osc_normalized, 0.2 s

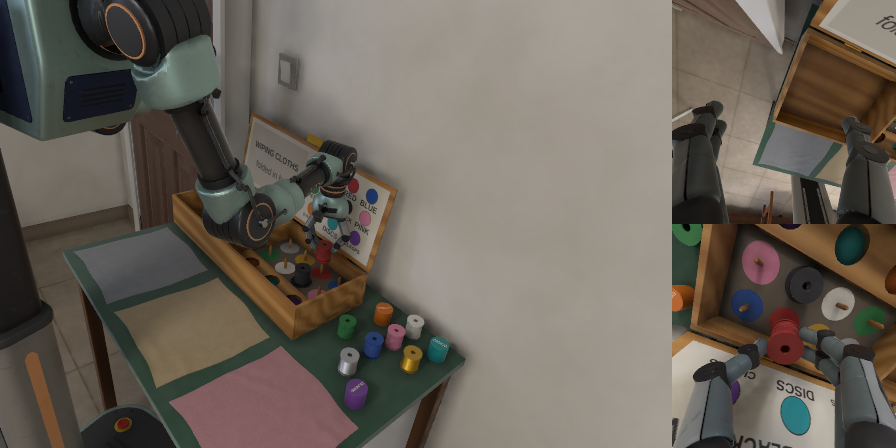R 488 -299 132, 0 0 -100, -18 98 0, 32, tips 0 -25 146, 12 24 146, -12 24 147. L 559 188 258, 0 0 -100, 0 -100 0, 126, tips 0 75 145, 12 -74 147, -12 -74 147. Base. Camera -342 -724 736, 78 38 -50, 50 -86 13

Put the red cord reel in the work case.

[0.000, -0.001, -0.030, 0.000, 0.000, 0.000, 0.72, 0.000, 0.000, 0.000, 0.000, 0.000, 0.000, 0.000, 0.000, 0.000, 0.000, 0.000, 0.000, 0.000, 0.000, 0.000, -1.00, 0.000, 0.000, 0.000, 0.000, 0.000, 0.000, 0.000, 0.000, 0.000, 0.000, 0.000, 0.000]
